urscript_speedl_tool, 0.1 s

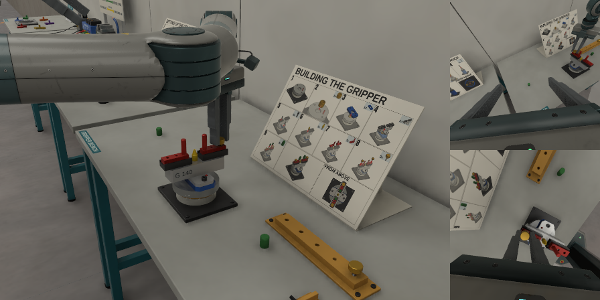R -13 402 903, 0 100 0, -66 0 -75, 24. L -418 159 1228, 74 66 14, 15 4 -99, 128. Base. Camera 1353, 0 43 90, 100 0 0

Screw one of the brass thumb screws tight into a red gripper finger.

speedl(in_tool([0.000, 0.000, 0.000, 0.00, 0.00, 0.33]), a=5) # right
rq_move(255) # right
speedl(in_tool([0.000, 0.000, 0.000, 0.00, 0.00, 0.00]), a=5) # left
rq_move(0) # left
set_base([0.000, 0.000, 0.00])
